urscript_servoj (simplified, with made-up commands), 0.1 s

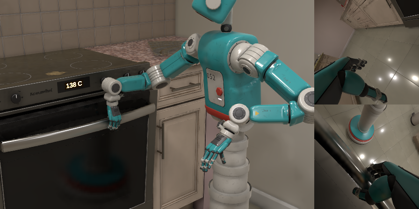R joints 32 46 -21 79 48 -93 -97, 338 -330 745, 13 -60 -79, -18 77 -62, 25, tips 11 9 81, 16 43 82, 3 44 82, -8 45 80, -18 45 72. L joints -29 61 2 138 21 -59 48, 253 213 776, 0 0 -100, -100 0 0, 63, tips 10 8 81, 14 -69 82, 3 -70 83, -8 -70 80, -19 -69 68. Torso joints 295. Camera 938 1090 1314, -47 -83 -30, -87 50 -1
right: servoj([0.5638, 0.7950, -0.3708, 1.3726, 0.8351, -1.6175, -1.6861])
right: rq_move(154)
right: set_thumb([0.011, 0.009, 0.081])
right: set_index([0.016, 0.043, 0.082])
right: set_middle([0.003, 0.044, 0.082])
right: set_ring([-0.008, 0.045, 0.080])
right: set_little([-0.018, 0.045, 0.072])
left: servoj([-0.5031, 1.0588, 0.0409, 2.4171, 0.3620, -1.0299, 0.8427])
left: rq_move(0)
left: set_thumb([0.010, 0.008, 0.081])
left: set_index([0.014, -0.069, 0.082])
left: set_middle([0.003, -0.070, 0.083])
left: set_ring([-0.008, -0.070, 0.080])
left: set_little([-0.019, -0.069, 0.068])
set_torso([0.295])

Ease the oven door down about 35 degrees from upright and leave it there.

right: servoj([0.4971, 0.7350, -0.4381, 1.5561, 0.7316, -1.6473, -1.4971])
right: rq_move(216)
right: set_thumb([0.015, 0.049, 0.062])
right: set_index([0.014, 0.026, 0.073])
right: set_middle([0.003, 0.036, 0.078])
right: set_ring([-0.008, 0.043, 0.079])
right: set_little([-0.018, 0.044, 0.072])
left: servoj([-0.4971, 1.0577, 0.0363, 2.4189, 0.3602, -1.0353, 0.8431])
